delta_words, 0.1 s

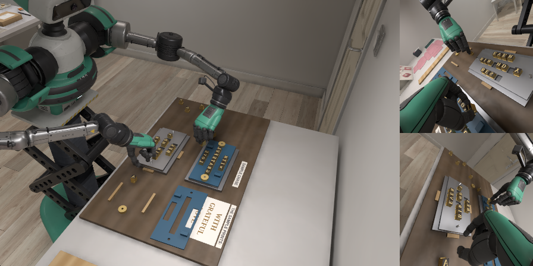R -166 753 766, 7 99 -10, 71 2 70, 11, tips 15 28 125, 15 65 126, 6 43 74, -10 40 66, -22 40 59. L 34 743 871, 1 100 0, 68 -1 74, 3, tips 15 -34 124, 16 -60 126, 7 -45 63, -10 -42 56, -22 -41 51. Base. Camera 832, 2 63 77, 100 -3 0

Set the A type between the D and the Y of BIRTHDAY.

R left 16 near 20 tipaway 3 ccw 15 tipleft 3 open 1t500500500i500499500m500500500r500500500l500500500 L left 44 away 2 cw 19 close 3t501489497i502512496m500501500r500500500l501501500 B500500500
